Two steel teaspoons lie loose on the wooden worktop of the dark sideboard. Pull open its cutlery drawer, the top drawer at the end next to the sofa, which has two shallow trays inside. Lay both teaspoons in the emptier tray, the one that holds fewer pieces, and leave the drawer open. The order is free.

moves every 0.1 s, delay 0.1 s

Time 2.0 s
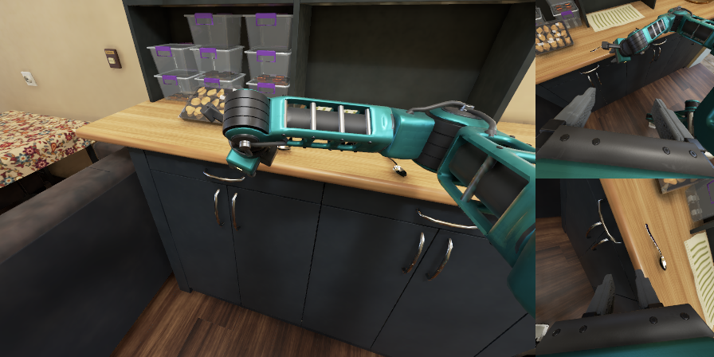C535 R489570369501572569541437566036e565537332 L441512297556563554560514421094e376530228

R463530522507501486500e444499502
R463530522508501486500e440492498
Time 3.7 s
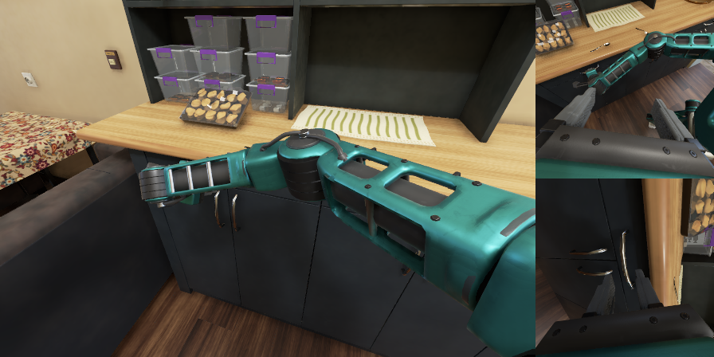C535 R461596388526553581516415551036e515543324 L441513297556562554560514421094e376531227

R505515525
R505513521
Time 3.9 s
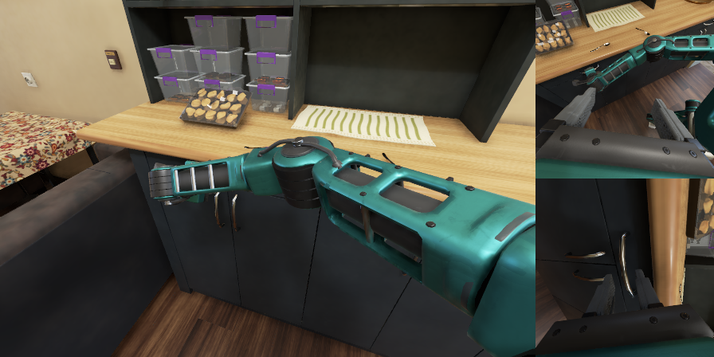C535 R463599394526553581516415551036e513545323 L441513297556562554560514421094e376531227

R503509514
R502505508e494500497
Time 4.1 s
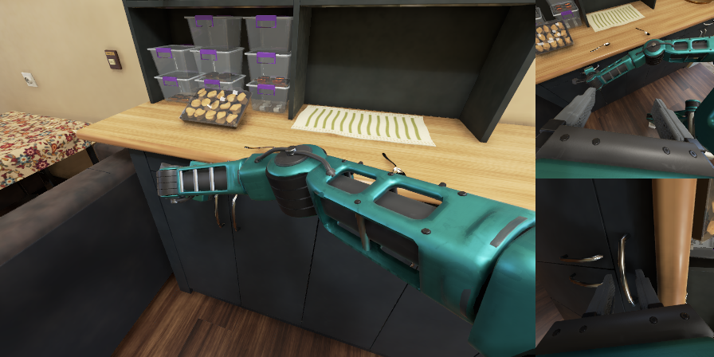C535 R464602399526553581516415551036e511548321 L441513297556562554560514421094e376531227

hold
hold
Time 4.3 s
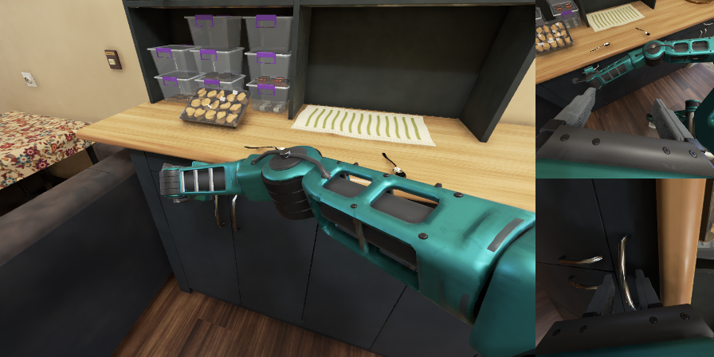C535 R464602400526553581516415551036e510548320 L441513297556562554560514421094e376531227

hold
R500500500500500500464
hold
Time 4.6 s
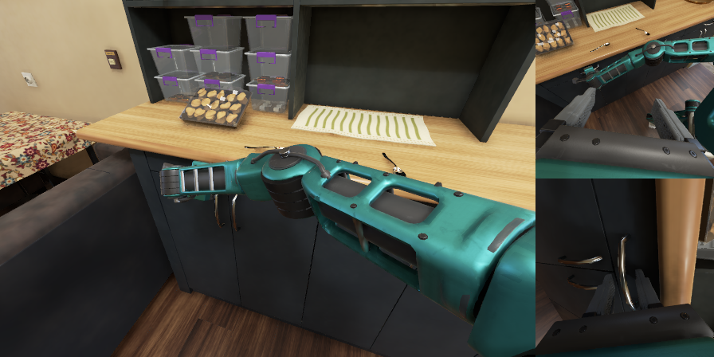C535 R464602400525553581516415551036e510547320 L441513297556562554560514421094e376531228

R500500500
hold
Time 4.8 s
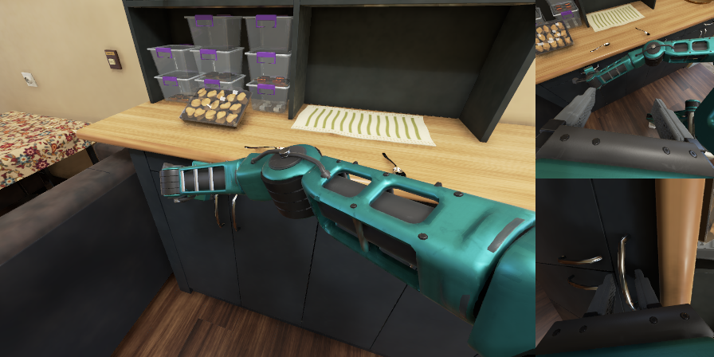C535 R464602400525553581516415551030e510547320 L441513297556562554560514421094e376531228

hold
hold
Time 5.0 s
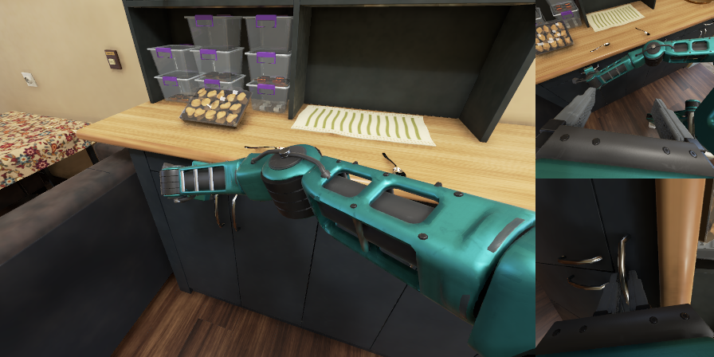C535 R464602400525553581516415551012e510547320 L441513297556562554560514421094e376531228

hold
hold
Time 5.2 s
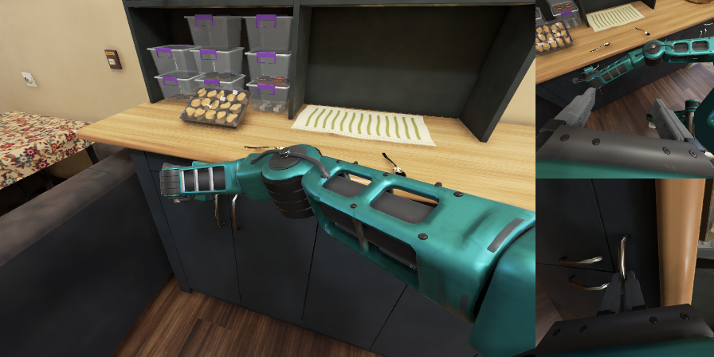C535 R464602400525553581516415551010e510547320 L441513297556562554560514421094e376531228

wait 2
R499499497
R498500492
R494500481
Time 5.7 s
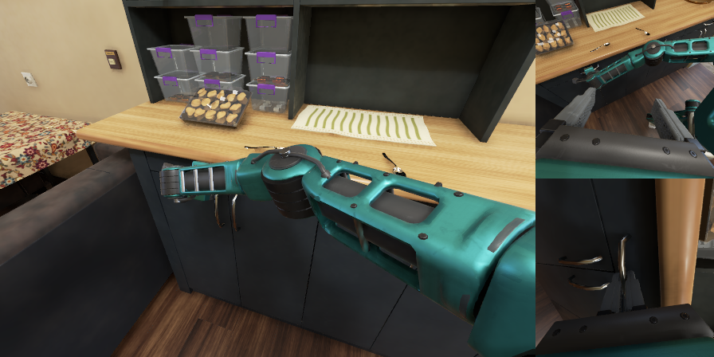C535 R464602399525553581516415551010e510547320 L441513297556562554560514421094e376531227

R490500468
R486500457
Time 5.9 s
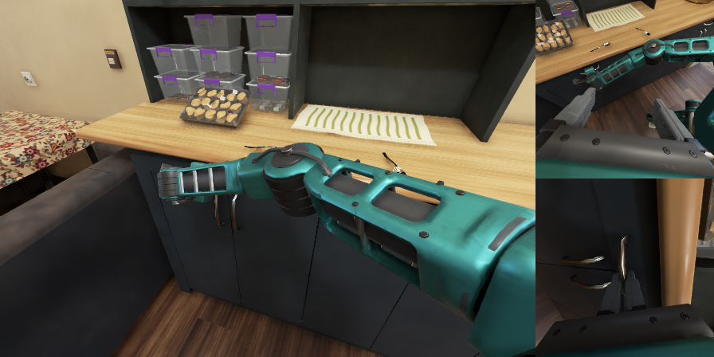C536 R463602397525553581517415550010e511547321 L441513297556563554560514421094e376531227

R484500451
R483500447
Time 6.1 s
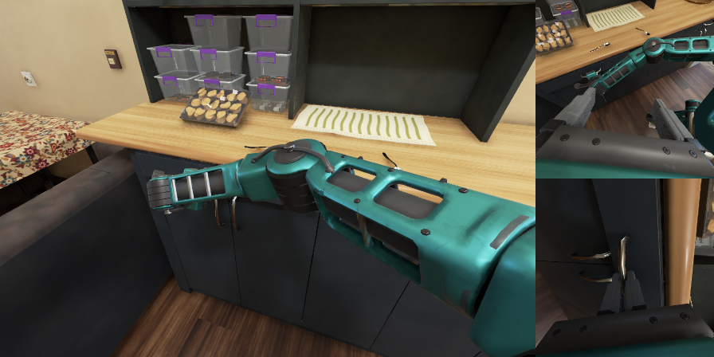C536 R460602388525553581517415550010e511546321 L441513297556563554560514421094e376531227

R483500446
R483500445e486496492
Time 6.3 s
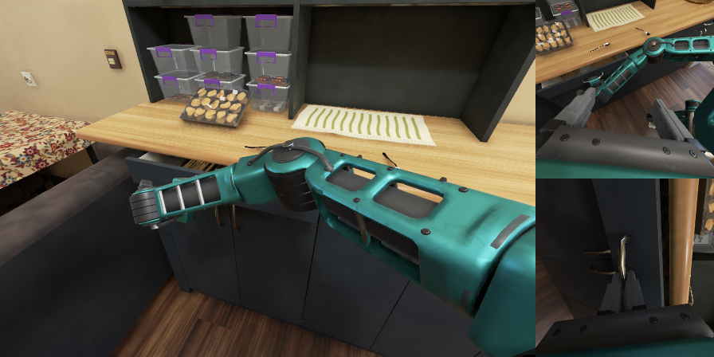C536 R457602378525552581517415550010e510545321 L441513297556562554560514421094e376531227

R483500444e481493489
R483500444499500499500
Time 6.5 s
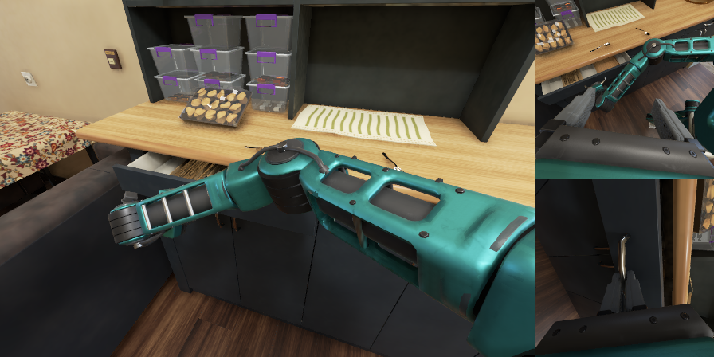C536 R454602367525552581517415550010e508544320 L441513297556562554560514421094e376530227

R483500444
R483500445
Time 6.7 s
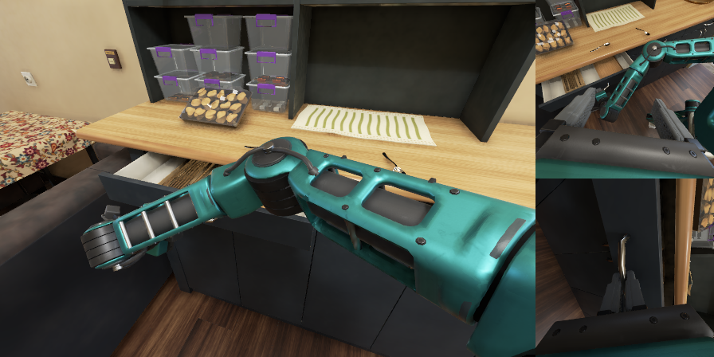C536 R450602356525552581517415550010e503544317 L441513297556562554560514421094e376530227

R484500446
R486500451
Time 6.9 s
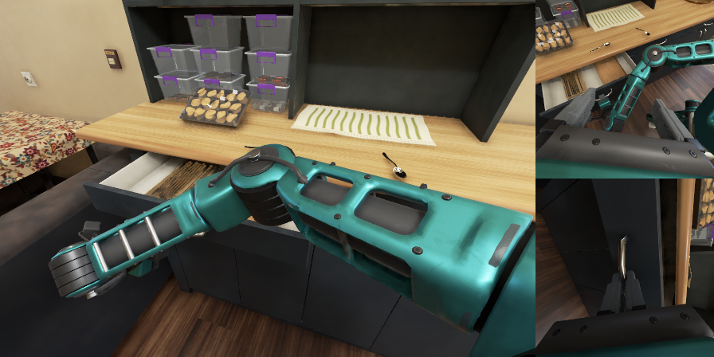C536 R446602345525552582517415549010e499545313 L441513297556563554560514421094e376530227

R489500459
R492500471
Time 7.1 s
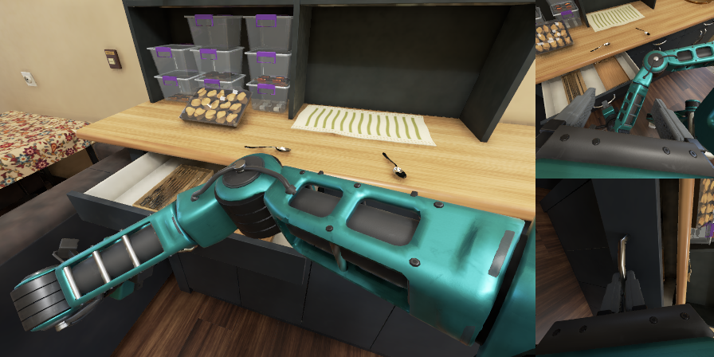C535 R443602335525552582517415549010e495546309 L441513297556562554560514421094e376530227

R496500481
R498500489
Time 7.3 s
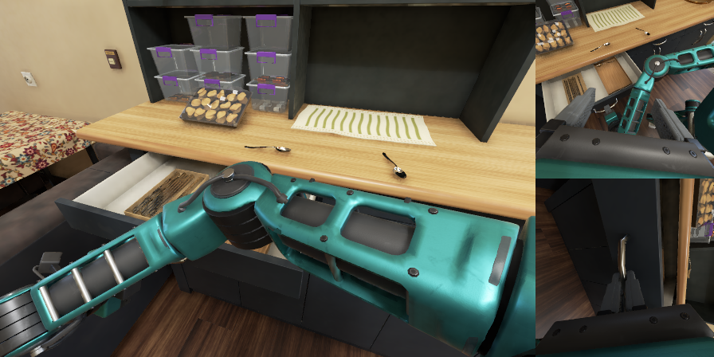C535 R442602330526552582516415549010e493547306 L441513297556562554560514421094e376531227

hold
R500500494
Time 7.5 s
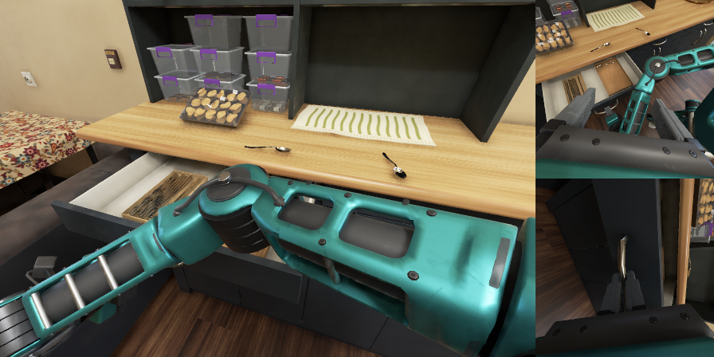C536 R441602328526552582516415549010e492547305 L441513297556563554560514421094e376530227

hold
R500500494498500500526
hold
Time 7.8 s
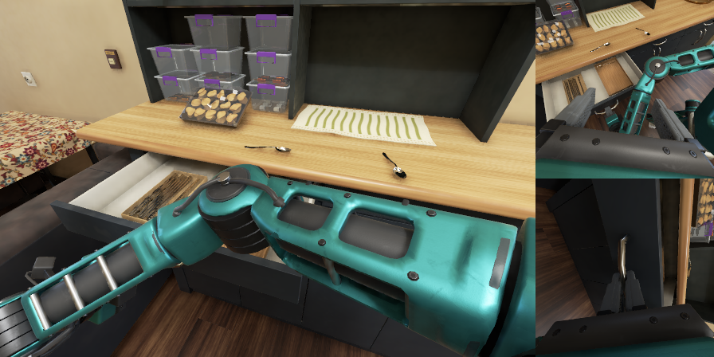C535 R441602328526552581517415549010e492547305 L441513297556562554560514421094e376530227

hold
hold
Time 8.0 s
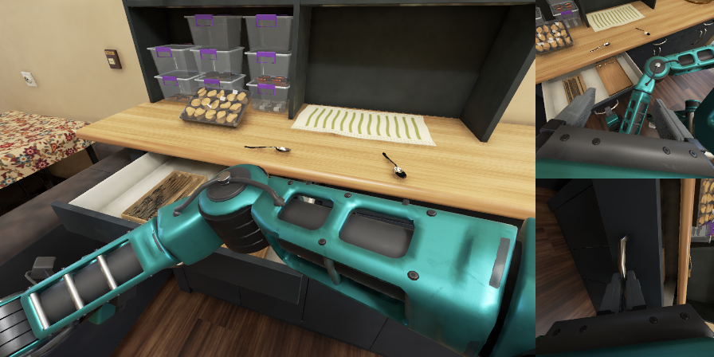C535 R441602328526553581517415550015e492547305 L441513297556562554560514421094e376531227

hold
hold
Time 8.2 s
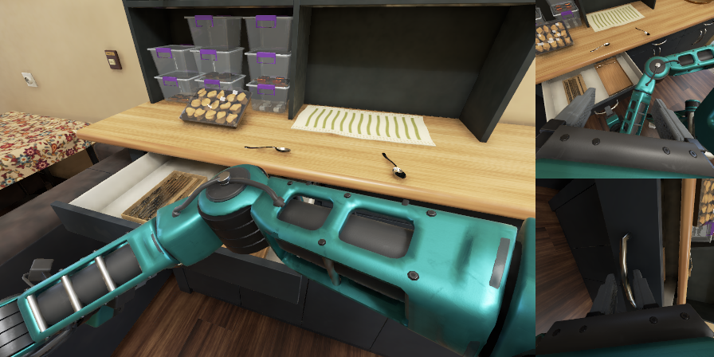C535 R441602327525553581516415551033e492547305 L441513297556562554560514421094e376531228

hold
hold
R499497496
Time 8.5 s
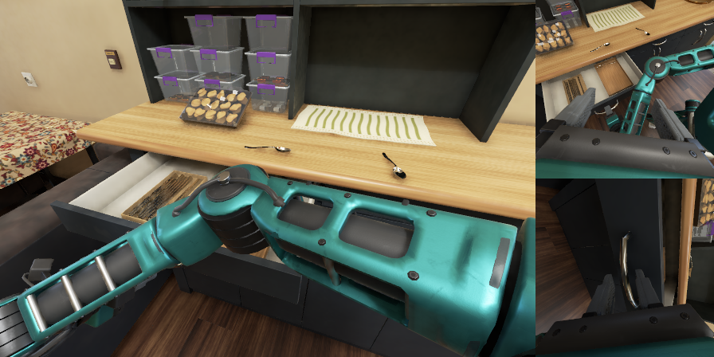C535 R441602327526553581516415551036e492547305 L441513297556562554560514421094e376531228

R497491491500499500524
R495480487499499502500
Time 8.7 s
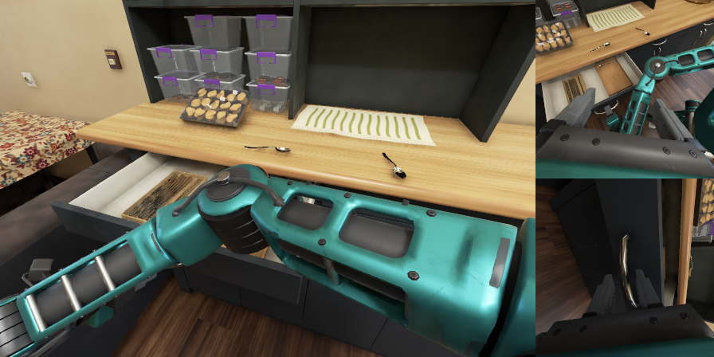C535 R441602326526553581516415551036e492547305 L441513297556562554560514421094e376531227

R495471487498498506500e499475506
R500465496496497509500e509462517
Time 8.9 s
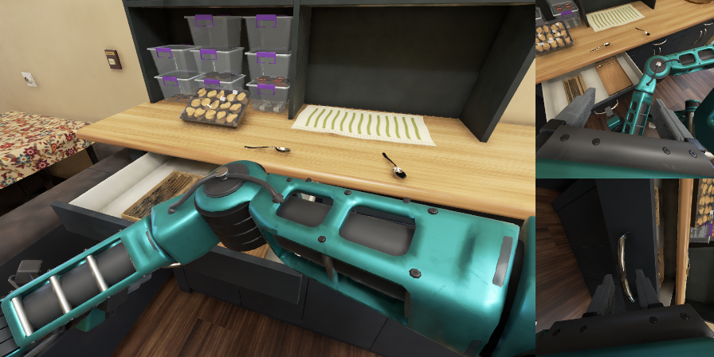C535 R440598323524554580517416552037e491544305 L441513297556562554560514421094e376531228

R507463507494497511500e521454526 Le499500500
R517470520493497513500e534451531
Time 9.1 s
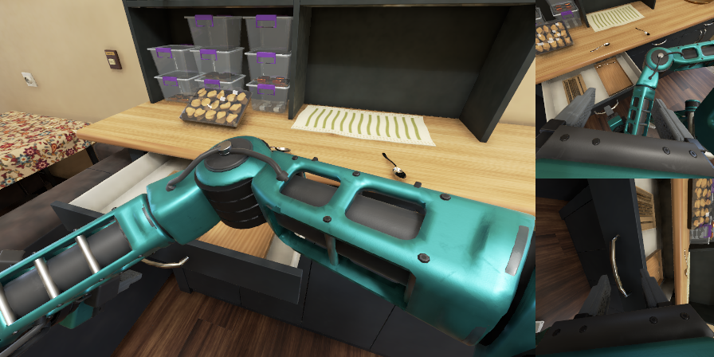C535 R440590322518558580521419554055e493536309 L441513297556562554560514421094e376531228

R526478530493496514500e547457534
R532484535493496513500e559472535
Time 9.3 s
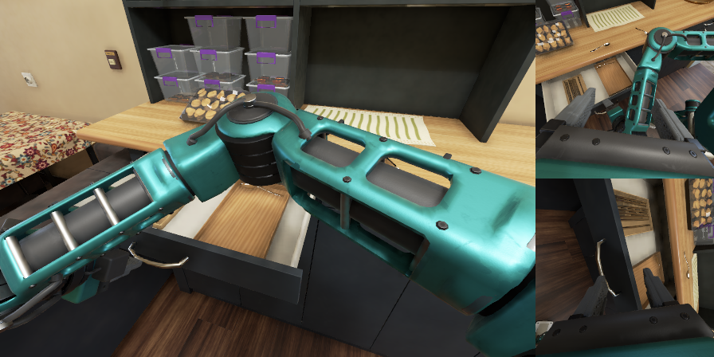C535 R443583326510563577528424559060e500525315 L441513297556562554560514421094e376531228

R533486537493496513500e564485531
R532486537493496514500e570492526
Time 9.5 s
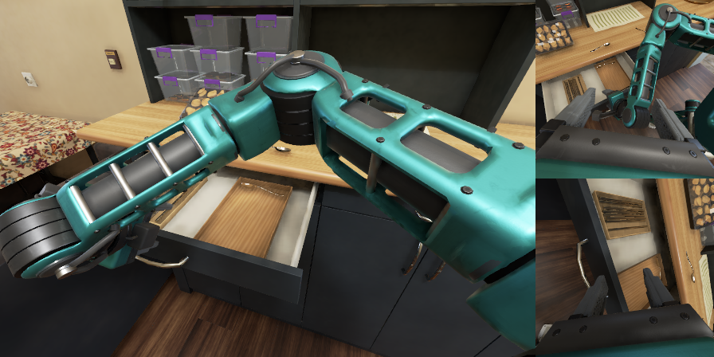C535 R450579334501568573533431564060e513519323 L441513297556562554560514421094e376531228

R533486537493496514500e574501520
R534487537493496513500
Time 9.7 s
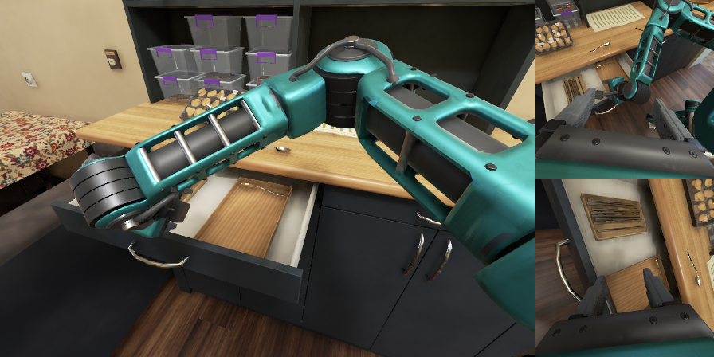C535 R457576342491571569538438569060e528517329 L441513297556562554560514421094e376531228

R534489538493496513500
R533491538494496513500
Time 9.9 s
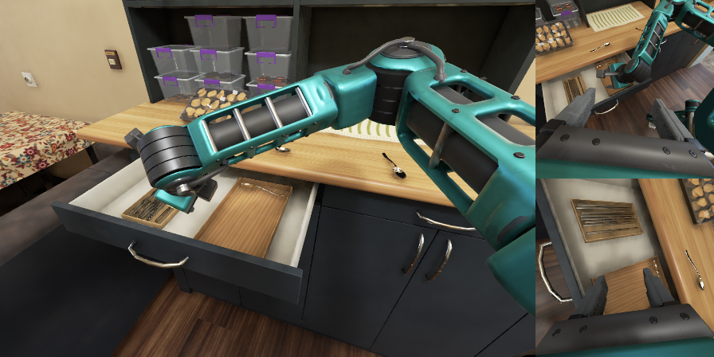C535 R464573350481574565542446573060e544518332 L441513297556562554560514421094e376531228

R534493538494496513500
R535495539493496514500
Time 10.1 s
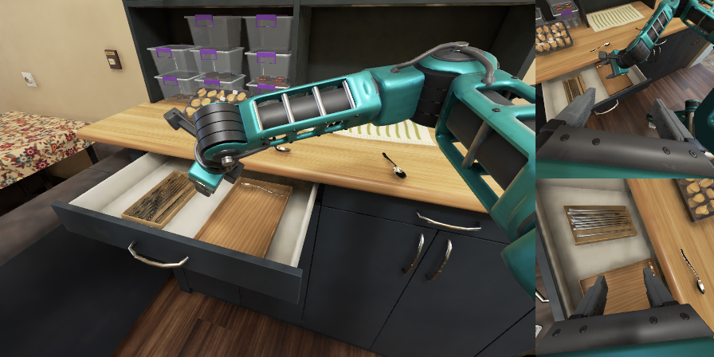C535 R471571359471574560544454577060e560519332 L441513297556562554560514421094e376531228

R535495539493496514500e551507483
R534495538493496513500
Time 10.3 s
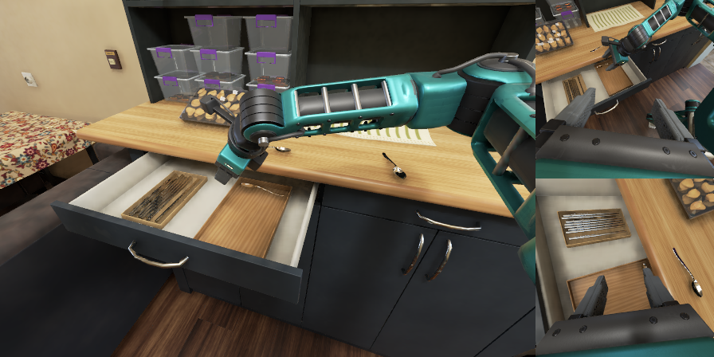C535 R479570367462574555546464581060e573522329 L441513297556562554560514421094e376531228

R534494538493496513500
R534494538494496514500
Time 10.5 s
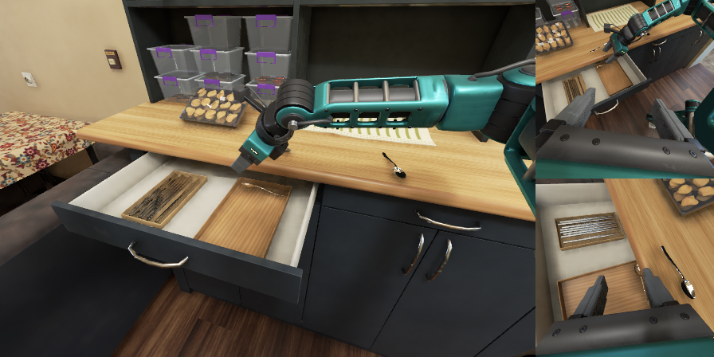C535 R487569376453573550547473584060e583523326 L441513297556562554560514421094e376531228

R535493538494496514500
R533493537494496513500
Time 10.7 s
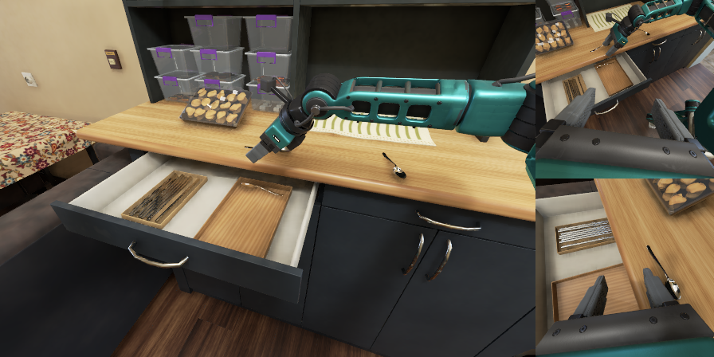C535 R494567384444570544547482587060e589526322 L441513297556562554560514421094e376531228

R530494533495496512500
R523496524496496509500
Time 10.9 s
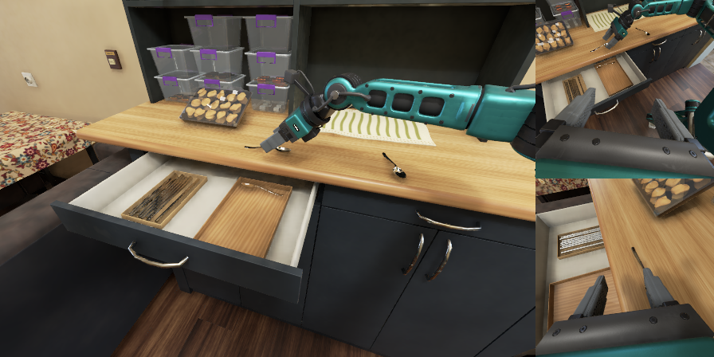C535 R502566393436566539546492589060e591528321 L441513297556562554560514421094e376531228

R514497515497497506500
R505498507499499503500
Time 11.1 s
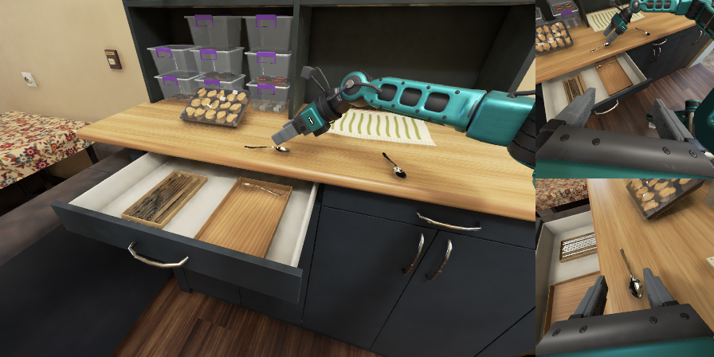C535 R508565399430562535544498590060e591530321 L441513297556562554560514421094e376531228

hold
hold
